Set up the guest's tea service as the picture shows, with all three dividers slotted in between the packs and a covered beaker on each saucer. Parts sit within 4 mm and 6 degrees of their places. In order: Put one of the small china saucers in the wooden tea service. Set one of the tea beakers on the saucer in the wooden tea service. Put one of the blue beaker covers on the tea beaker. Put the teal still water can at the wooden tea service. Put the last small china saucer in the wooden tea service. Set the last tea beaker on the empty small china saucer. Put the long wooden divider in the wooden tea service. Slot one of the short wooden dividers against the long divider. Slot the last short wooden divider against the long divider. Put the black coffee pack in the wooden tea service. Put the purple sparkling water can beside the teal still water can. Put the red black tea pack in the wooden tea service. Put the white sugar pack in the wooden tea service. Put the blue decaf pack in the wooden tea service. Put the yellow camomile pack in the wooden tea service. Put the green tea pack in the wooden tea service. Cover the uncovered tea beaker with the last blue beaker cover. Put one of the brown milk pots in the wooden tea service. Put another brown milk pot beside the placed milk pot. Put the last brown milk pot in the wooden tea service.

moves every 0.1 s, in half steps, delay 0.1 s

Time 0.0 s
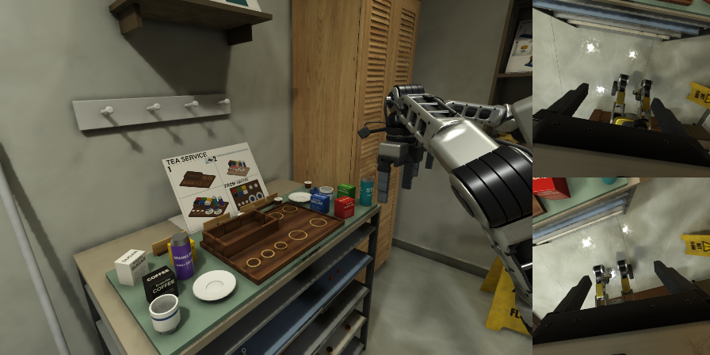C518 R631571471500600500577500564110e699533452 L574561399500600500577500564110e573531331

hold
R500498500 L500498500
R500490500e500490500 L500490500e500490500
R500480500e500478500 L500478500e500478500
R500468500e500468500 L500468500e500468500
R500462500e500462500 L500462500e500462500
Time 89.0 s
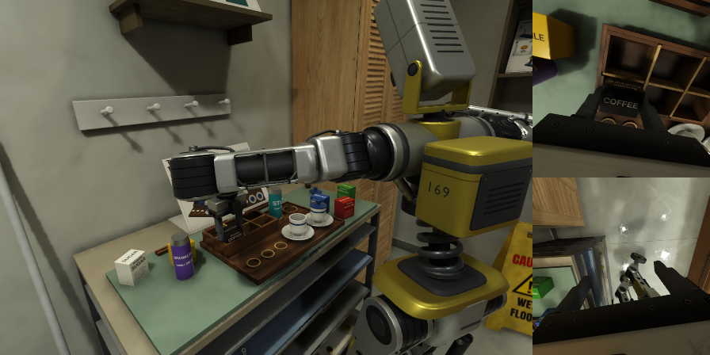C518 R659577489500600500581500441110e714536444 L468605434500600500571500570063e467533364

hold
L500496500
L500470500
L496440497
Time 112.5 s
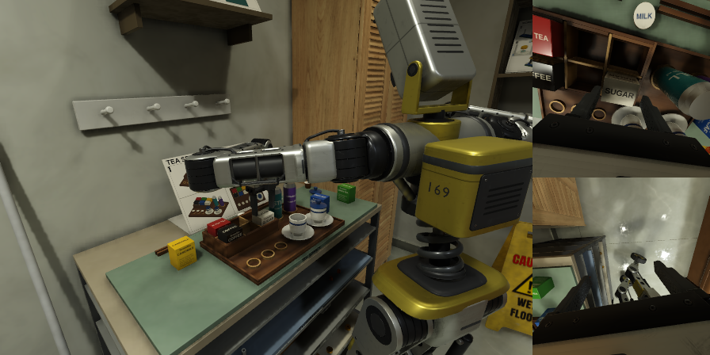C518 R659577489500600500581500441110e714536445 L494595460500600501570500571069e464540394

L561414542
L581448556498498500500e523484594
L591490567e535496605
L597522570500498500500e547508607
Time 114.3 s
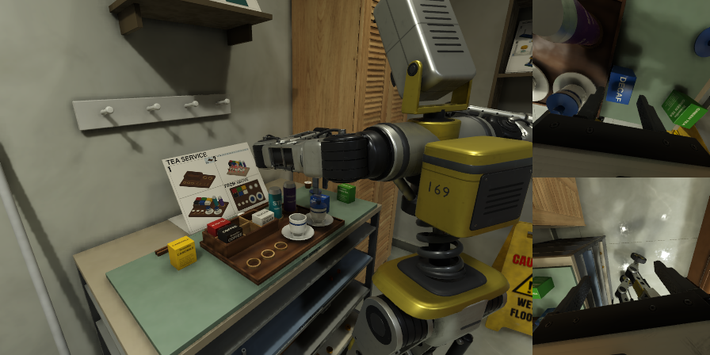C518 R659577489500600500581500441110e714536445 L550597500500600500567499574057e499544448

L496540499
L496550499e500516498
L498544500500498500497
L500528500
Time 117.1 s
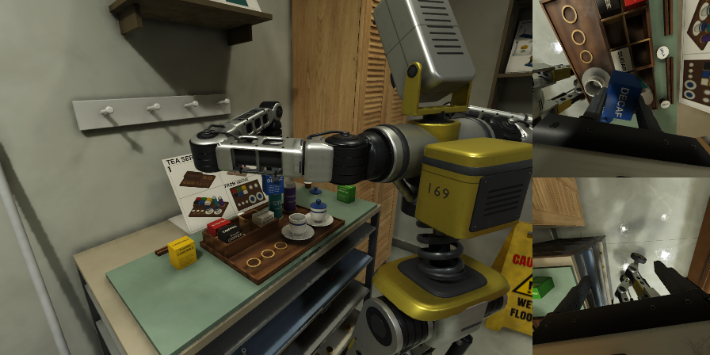C518 R659577489500600500581500441110e714537445 L500571462500600501465499594047e465532400

L416554437500450500500
L436546451500462500500
L457536467500474502500
L480520486500486502500
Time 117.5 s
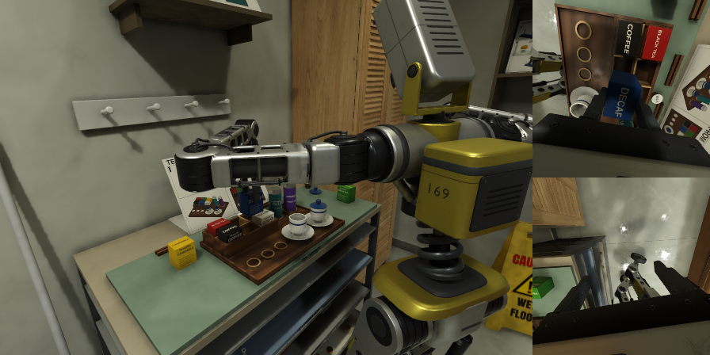C518 R659577489500600500581500441110e714537445 L483582449500600501434500575047e464535380

L494506497
hold
hold
hold
L498524500
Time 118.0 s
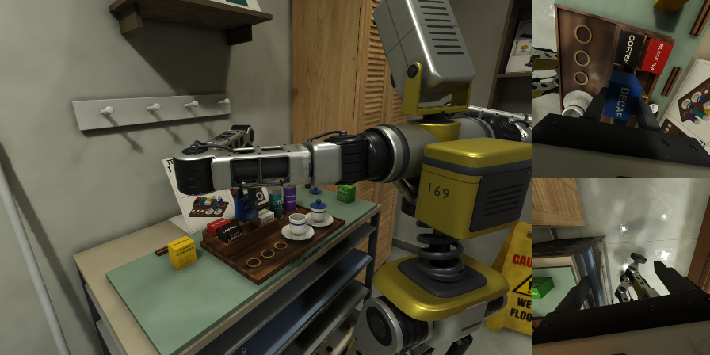C518 R659577489500600500581500441110e714537445 L480585447500600500430499571047e464535377

L496550499
L498564498
L501562496
L503560496
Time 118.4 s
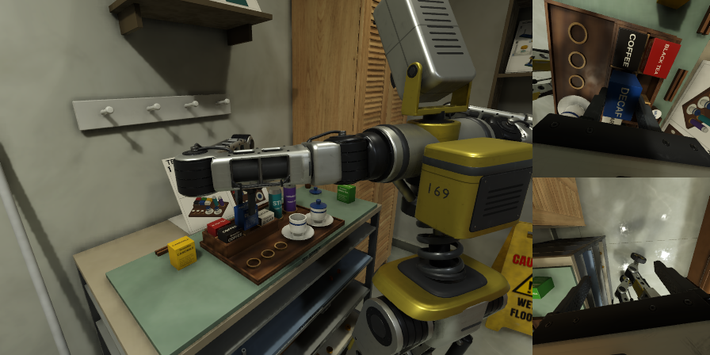C518 R659577489500600500581500441110e714537445 L480593447500600500430499571047e464536377

L502554498
L500536500
L500518502
hold
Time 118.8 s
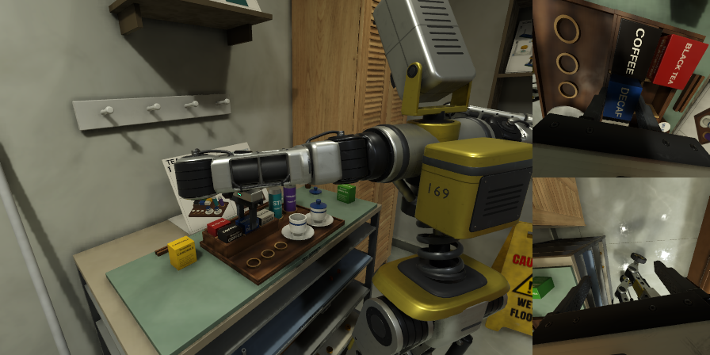C518 R659577489500600500581500441110e714537445 L480604447500600500430499571047e464538377

hold
L500500500500500500509
hold
hold
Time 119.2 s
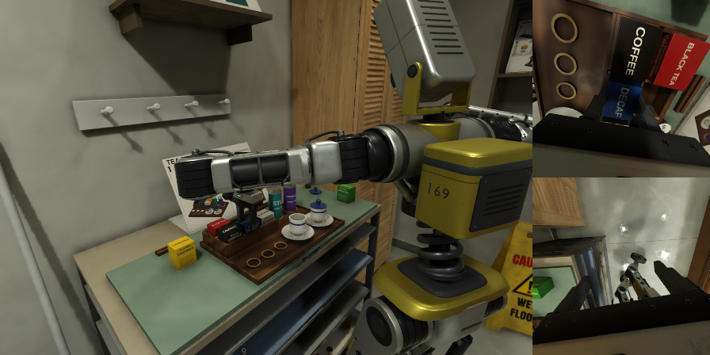C518 R659577489500600500581500441110e714537445 L480605447499600500430499571055e464538377

hold
L500496500
L500474500
L494452497500504500500
L472442484500526500500
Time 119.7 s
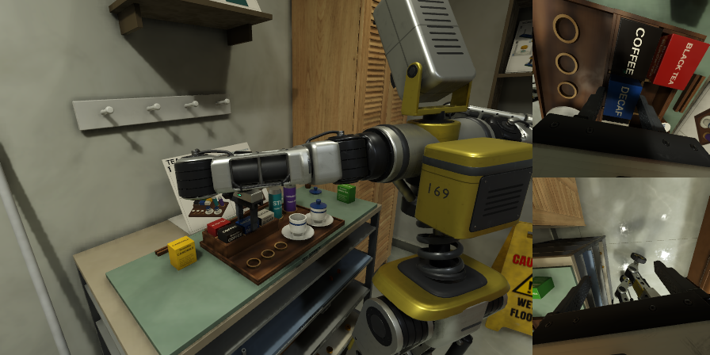C518 R659577489500600500581500441110e714537445 L480603447500600500430499571056e464538377

L446446471498550500508
L428466462498570500500
L419486458500580500500
L413498455500584500500
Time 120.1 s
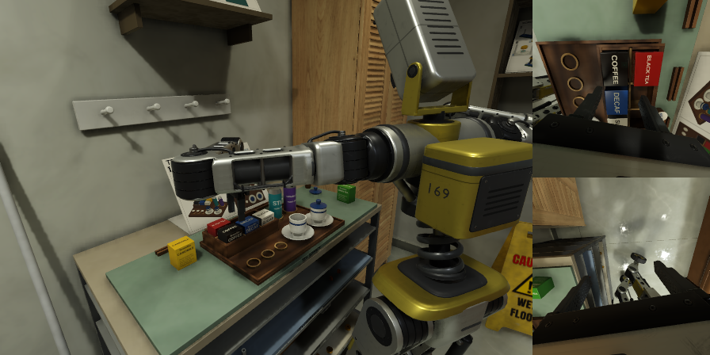C518 R659577489500600500581500441110e714537445 L470592442500600500456500590064e465535370

L413502455500584500500
L413506455500584500500
L413510455500584500500
L417514455500584500500
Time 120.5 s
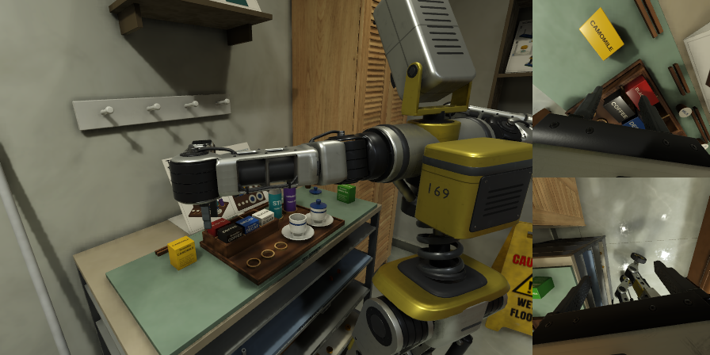C518 R659577489500600500581500441110e714537445 L452593432500600501515499599064e468533361

L422518459500578502507
L437516467500562502500
L458510478500544502500
L480506490500524500500
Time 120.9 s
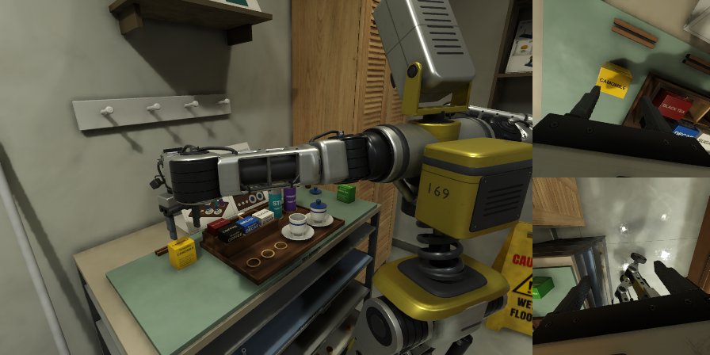C518 R659577489500600500581500441110e714537445 L436596423500600501564499577071e468533359

L493502497
hold
hold
hold
L500520500
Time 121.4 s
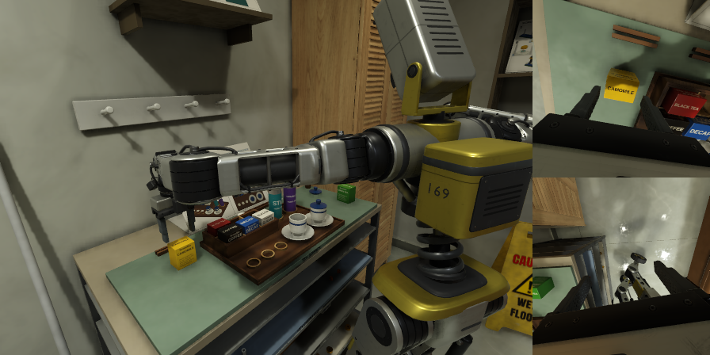C518 R659577489500600500581500441110e714537445 L433597422501600500571499570071e468533360

L500542500
L500550500
L500544500500500500497
L500528498
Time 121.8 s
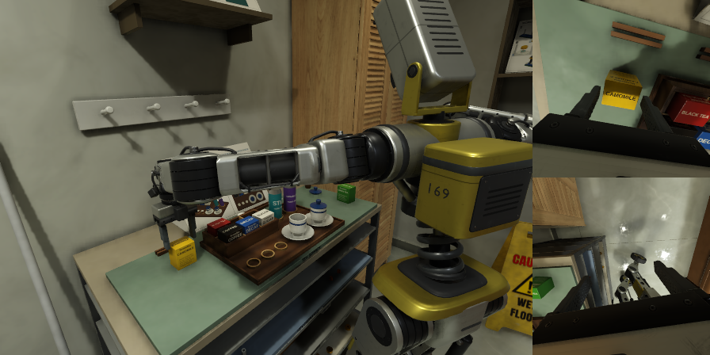C518 R659577489500600500581500441110e714537445 L433603422501600500571499570071e468533361

L498514498500500502497
L498504500
L500502500500500500497
hold
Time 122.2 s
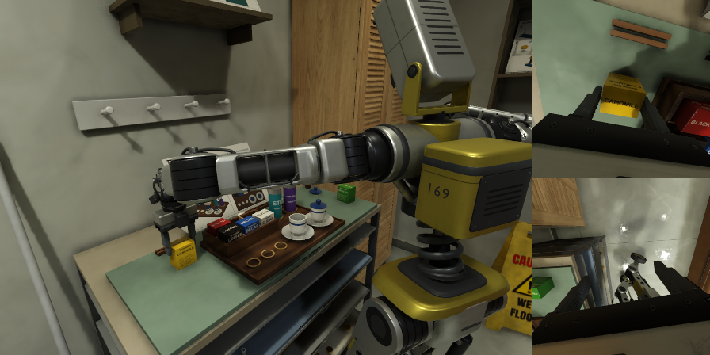C518 R659577489500600500581500441110e714537445 L433607422500600500571500570065e468534361

L500500500500500500497
hold
L502496500
L504474503
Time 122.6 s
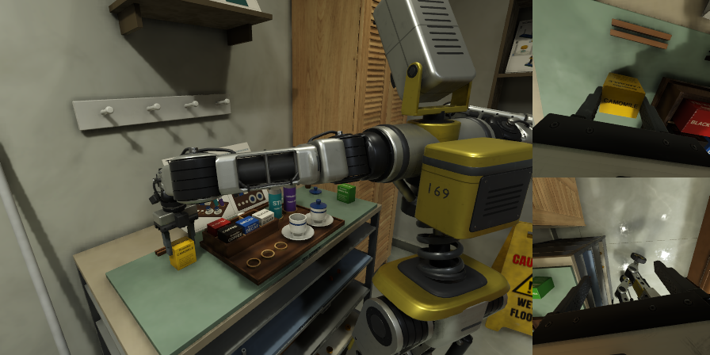C518 R659577489500600500581500441110e714537445 L433607422500600500571500570061e468534361

L507448507
L522424523
L541410541
L558412558
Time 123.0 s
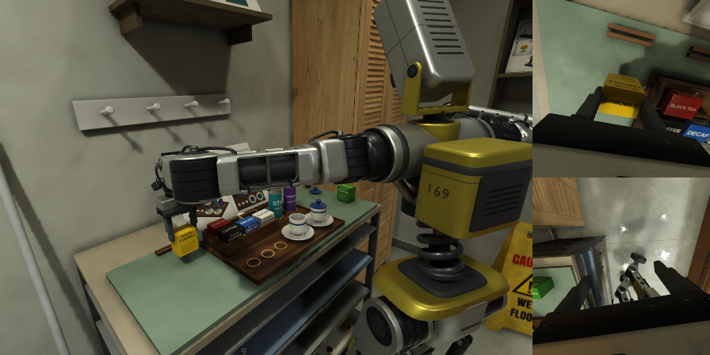C518 R659577489500600500581500441110e714537445 L436595425500600500571500570061e468533360

L568426568
L579450576
L586470582e484504564
Re502492498 L591486587e486498575
